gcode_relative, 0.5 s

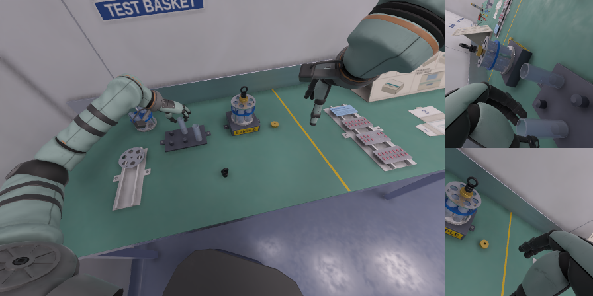R 527 -99 230, 0 0 -100, 100 0 0, 81, tips 13 -10 103, 18 89 104, 3 90 105. L 573 310 84, 30 17 -94, -48 88 0, 26, tips 13 -20 105, 18 -59 105, 3 -59 106. Base. Camera 197 22 465, 57 19 -80, 24 -97 -6

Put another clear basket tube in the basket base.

T2 G91 G1 X0.0 Y0.0 Z0.0 A0.0 B0.0 C0.0 S5.4
T2 M100 (thumb) 0.6 -6.8 -1.7
T2 M100 (index) 0.1 4.9 -1.2
T2 M100 (middle) -0.1 3.3 -1.0
